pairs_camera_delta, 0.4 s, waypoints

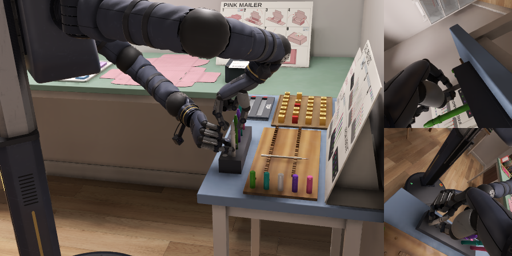R 105 -10 1234, 5 91 41, -97 -5 22, 20, tips 15 30 124, 24 65 126, 6 64 125, -10 40 66, -21 39 60. L 103 49 1263, 92 32 -20, 33 -39 86, 0, tips 16 -38 124, 17 -57 125, 6 -45 63, -10 -42 56, -22 -41 51. Base. Camera 615, -5 -92 -39

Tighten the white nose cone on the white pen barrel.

R: position x=+0 y=+1 z=+0 rotation rx=-2.9 ry=-44.0 rz=-19.2 grip=+1 thumb thumb_x=+0 thumb_y=+0 thumb_z=+0 index index_x=+0 index_y=+0 index_z=+0 middle middle_x=+0 middle_y=+0 middle_z=+0 ring ring_x=+0 ring_y=+0 ring_z=+0 little little_x=+0 little_y=+0 little_z=+0 | L: position x=+0 y=+0 z=+0 rotation rx=-0.1 ry=+0.0 rz=+0.0 thumb thumb_x=+5 thumb_y=-20 thumb_z=-8 index index_x=+3 index_y=+19 index_z=-9 middle middle_x=+0 middle_y=+0 middle_z=+0 ring ring_x=+0 ring_y=+0 ring_z=+0 little little_x=+0 little_y=+0 little_z=+0 | base forward=+0 left=+0 turn_left=+0.0
